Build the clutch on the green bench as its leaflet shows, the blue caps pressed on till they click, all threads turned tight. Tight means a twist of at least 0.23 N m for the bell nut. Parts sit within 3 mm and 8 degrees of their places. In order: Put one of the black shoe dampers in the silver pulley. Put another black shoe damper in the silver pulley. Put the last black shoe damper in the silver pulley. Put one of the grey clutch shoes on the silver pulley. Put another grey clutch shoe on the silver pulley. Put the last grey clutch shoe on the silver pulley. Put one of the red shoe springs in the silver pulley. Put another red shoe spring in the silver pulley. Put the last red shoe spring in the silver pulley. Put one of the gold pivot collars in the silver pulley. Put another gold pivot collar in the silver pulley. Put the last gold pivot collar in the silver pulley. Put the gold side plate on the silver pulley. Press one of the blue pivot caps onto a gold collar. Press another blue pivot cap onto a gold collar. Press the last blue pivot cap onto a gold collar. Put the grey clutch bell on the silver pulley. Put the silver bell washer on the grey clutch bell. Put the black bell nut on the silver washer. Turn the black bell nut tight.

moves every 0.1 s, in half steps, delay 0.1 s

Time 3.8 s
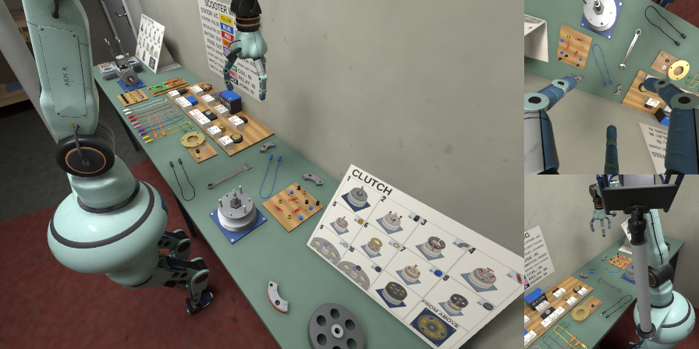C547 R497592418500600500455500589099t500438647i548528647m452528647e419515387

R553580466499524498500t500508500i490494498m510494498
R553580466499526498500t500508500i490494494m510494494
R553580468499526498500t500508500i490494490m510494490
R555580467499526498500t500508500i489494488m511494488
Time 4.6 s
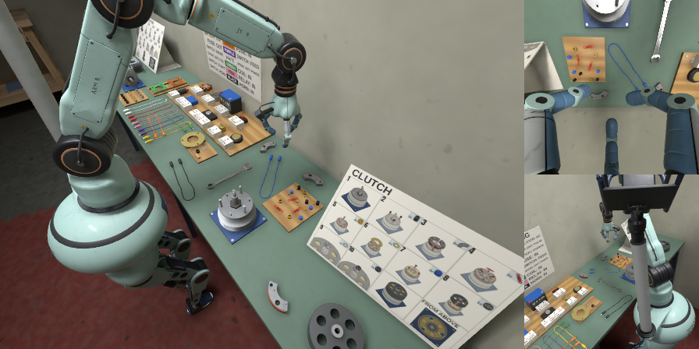C547 R521628403500600500491500600046t500462640i523514633m477514633e445529388

R553580468501526498500t500509494i496497500m504497500
R553582466502524499500t500507498i496497500m504497500
R553578466500524500500t500505499
R553578466499526498500t500505500
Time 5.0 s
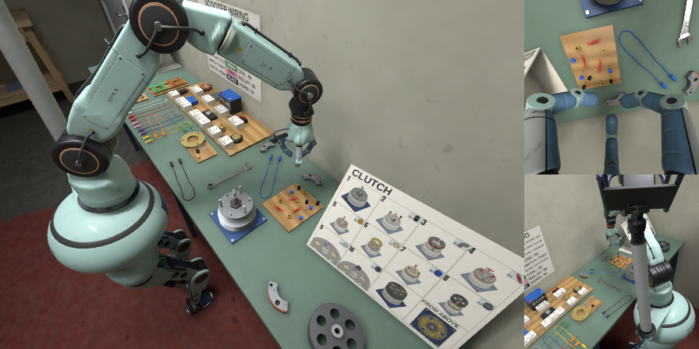C547 R532646396499600500511500599029t500473633i518510633m482510633e459542386

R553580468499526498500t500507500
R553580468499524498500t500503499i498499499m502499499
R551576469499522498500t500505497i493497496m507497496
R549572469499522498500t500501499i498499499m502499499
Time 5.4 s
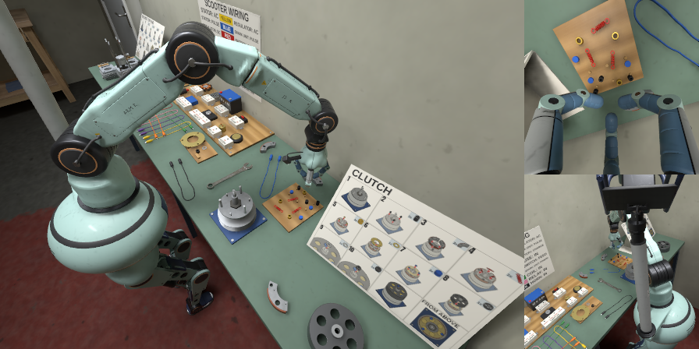C547 R544663388499600500529500596022t500479632i516509632m484509632e471558383

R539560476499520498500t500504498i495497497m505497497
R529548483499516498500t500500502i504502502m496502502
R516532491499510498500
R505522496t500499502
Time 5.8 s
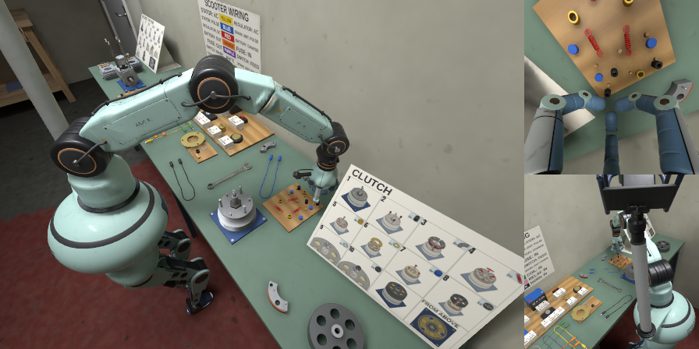C547 R552676383499600500542500591016t500482631i513507631m487507631e477570381

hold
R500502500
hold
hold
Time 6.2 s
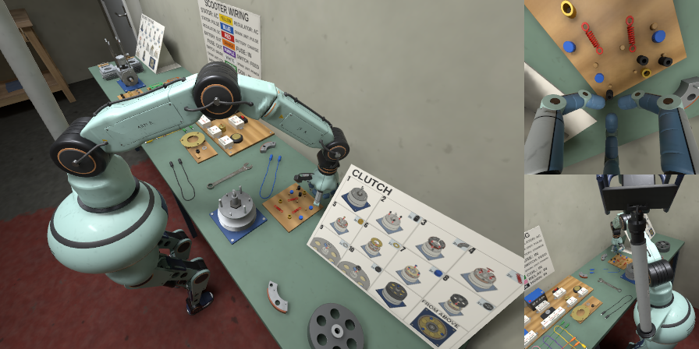C547 R552678383500600500543500590021t500481633i516509632m484509632e477571381

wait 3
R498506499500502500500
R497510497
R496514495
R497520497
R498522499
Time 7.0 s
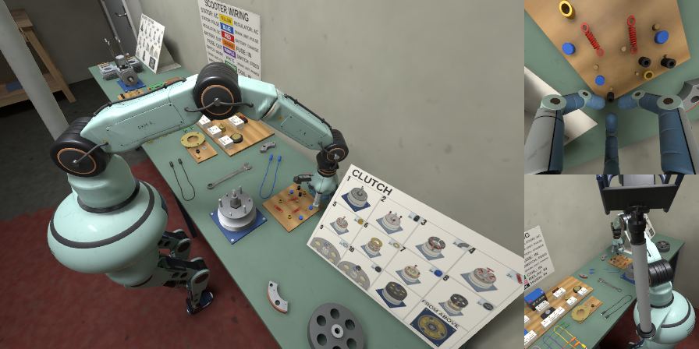C547 R551680383500600500544500590021t500481633i516509632m484509632e478572381

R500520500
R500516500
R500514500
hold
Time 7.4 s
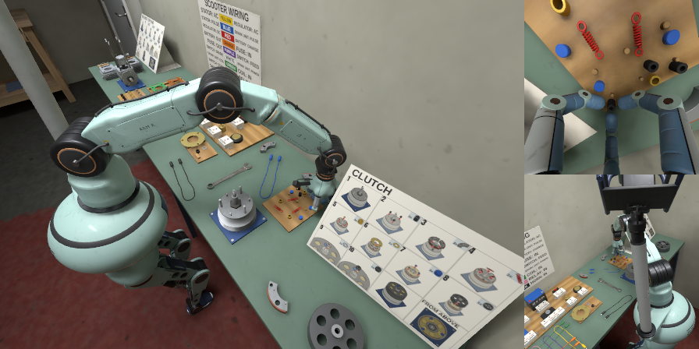C547 R551684382500600500544500590021t500481633i516509632m484509632e478574381

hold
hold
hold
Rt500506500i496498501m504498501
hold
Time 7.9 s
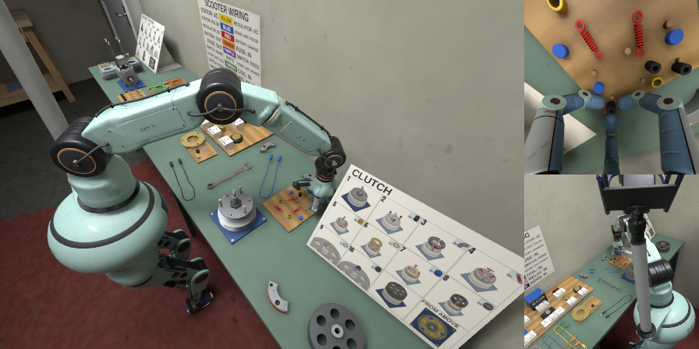C547 R551685382500600500544500590020t500482633i516509632m484509632e478574381

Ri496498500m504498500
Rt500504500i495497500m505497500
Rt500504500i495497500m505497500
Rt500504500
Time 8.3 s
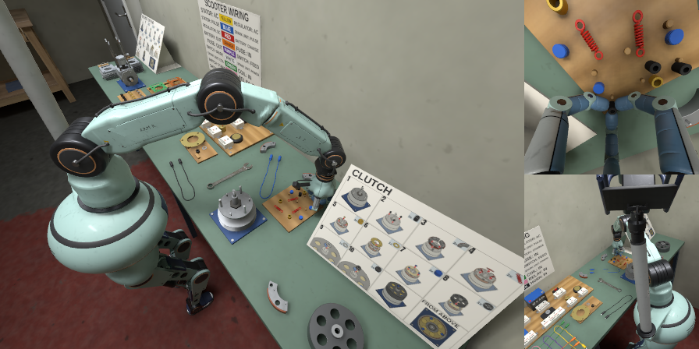C547 R551685382500600500544500590009t500488633i511506633m489506634e478574381

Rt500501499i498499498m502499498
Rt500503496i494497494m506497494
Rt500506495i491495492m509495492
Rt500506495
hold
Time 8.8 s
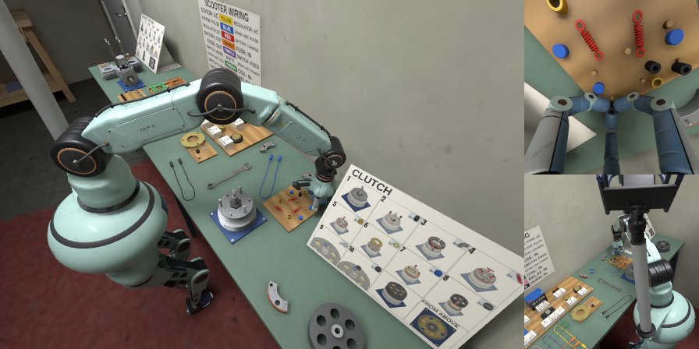C547 R551685382500600500544500590007t500489632i510506632m490506632e478574381

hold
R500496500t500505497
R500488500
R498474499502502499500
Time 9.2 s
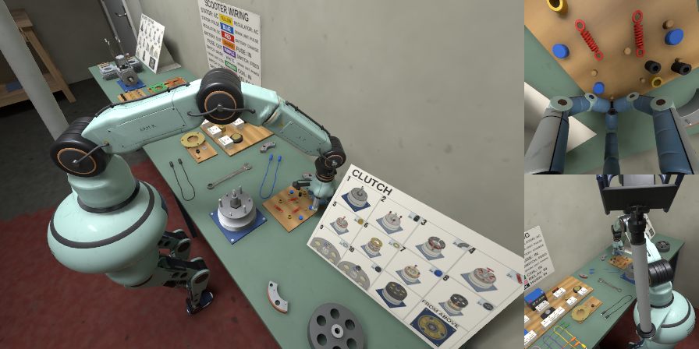C547 R551684382500600500544500590007t500489632i510506632m490506632e478573381

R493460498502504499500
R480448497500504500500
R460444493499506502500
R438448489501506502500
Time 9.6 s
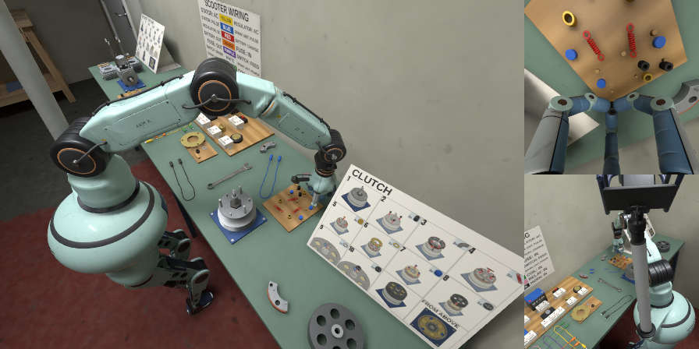C547 R548675382500600500546500589007t500489632i510506632m490506632e474562381

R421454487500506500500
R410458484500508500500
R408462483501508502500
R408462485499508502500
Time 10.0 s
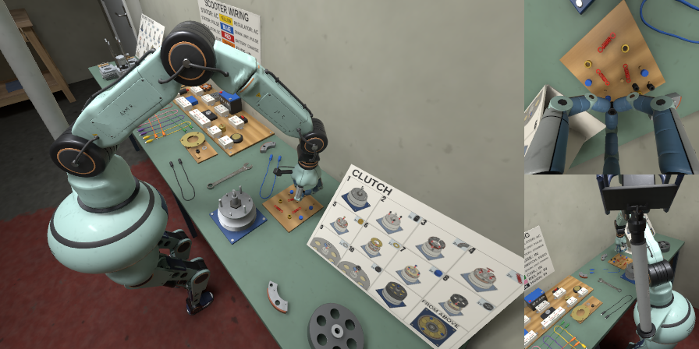C547 R530665379501600501551499586007t500489632i510506632m490506632e462544380

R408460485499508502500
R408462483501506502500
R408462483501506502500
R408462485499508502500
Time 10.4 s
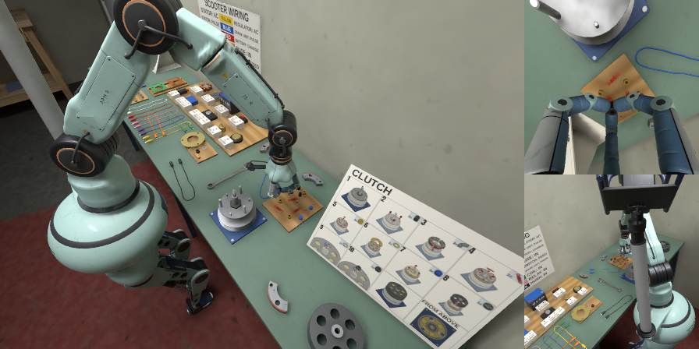C547 R510656375501600501556499583007t500489632i510506632m490506632e447529378

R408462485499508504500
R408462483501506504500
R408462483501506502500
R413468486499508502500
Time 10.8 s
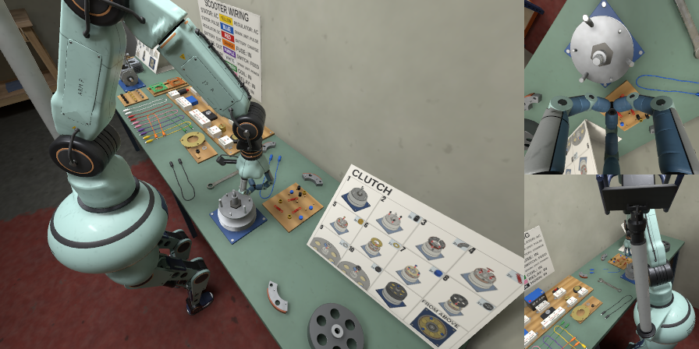C547 R490648372501600501560499580007t500489632i510506632m490506632e430518378

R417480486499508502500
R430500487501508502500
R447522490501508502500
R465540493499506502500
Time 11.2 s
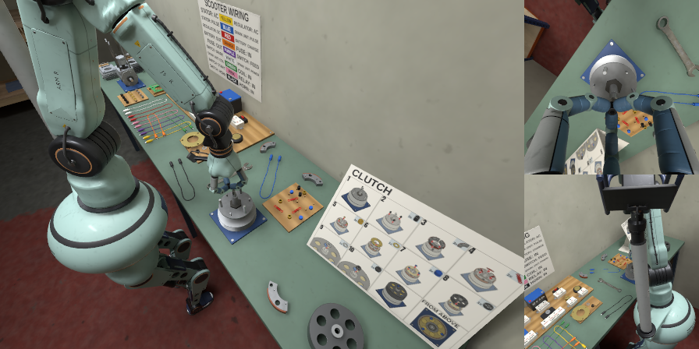C547 R472646369501600501565499576007t500489632i510506632m490506632e419514377

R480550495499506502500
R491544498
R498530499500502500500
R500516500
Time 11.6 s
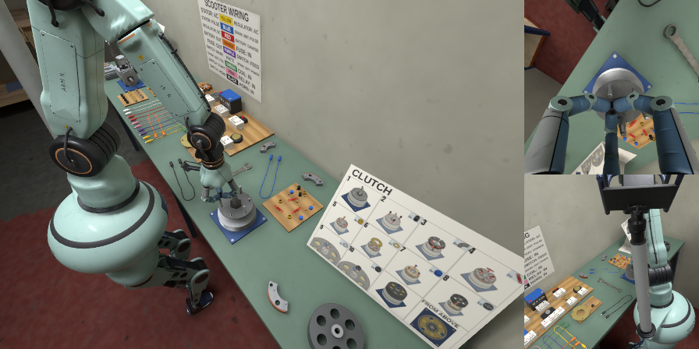C547 R468655369499600500567500574007t500489632i510506632m490506632e427517377

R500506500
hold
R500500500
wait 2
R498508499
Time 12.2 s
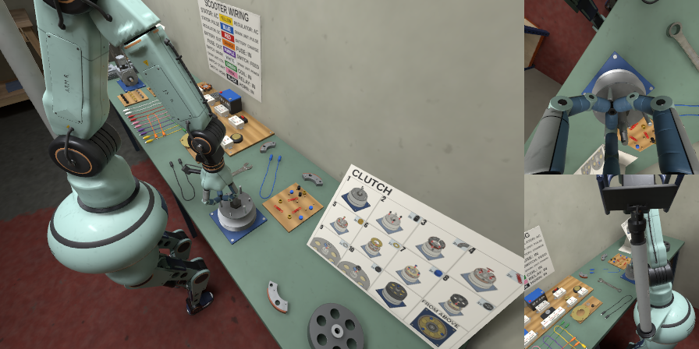C547 R468657369500600500568500574007t500489632i510506632m490506632e428517377

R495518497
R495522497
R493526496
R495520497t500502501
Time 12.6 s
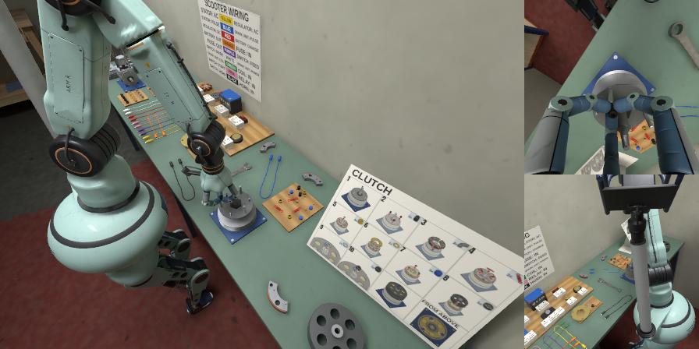C547 R468659368500600500568500574005t500492628i510506631m489506632e430518376

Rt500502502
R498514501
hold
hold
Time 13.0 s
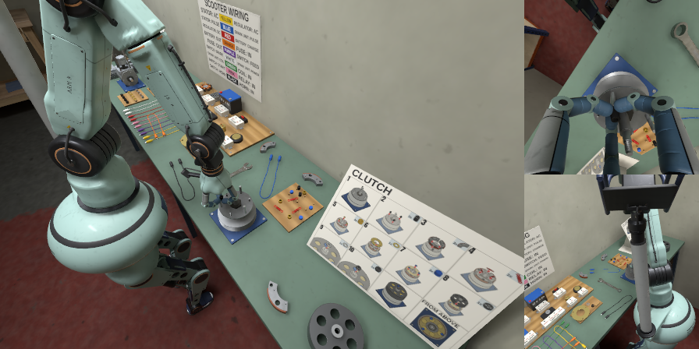C547 R467659368500600500568500574005t500493626i510507631m489506632e430518376

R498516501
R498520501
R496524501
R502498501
